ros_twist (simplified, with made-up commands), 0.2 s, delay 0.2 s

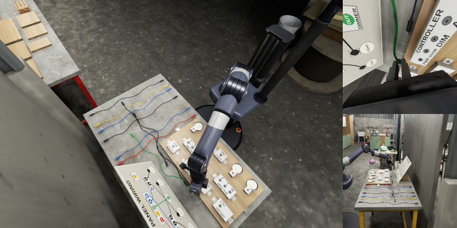R 662 342 88, 15 39 -91, -84 -44 -33, 11. Base. Camera 841 326 1008, -32 -39 -87, -80 60 3

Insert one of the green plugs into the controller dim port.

twist: {linear: {x: -0.073, y: -0.048, z: 0.034}, angular: {x: -0.86, y: -0.54, z: 0.73}}
gripper: {position: 0.000}
cmd_vel: {linear: {x: 0.000, y: 0.000}, angular: {z: 0.00}}
